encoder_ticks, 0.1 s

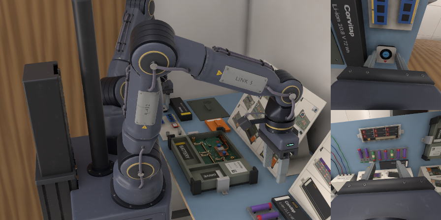R joints 8 4 -4 105 -21 68 -4, 375 -341 243, 0 0 -100, 0 100 0, 60. L joints 37 30 -23 103 0 32 34, 293 535 17, 0 0 -100, -100 2 0, 53. Torso joints 536. Base. Camera -84 -1099 845, 21 87 -45, 97 -25 -3
2135,2095,2001,3242,1813,2820,1997,60,2465,2394,1786,3220,2051,2406,2431,53,536,0,0,2048

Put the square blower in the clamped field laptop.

2135,2094,2001,3242,1813,2820,1996,60,2453,2372,1778,3223,2044,2426,2437,43,536,0,0,2048
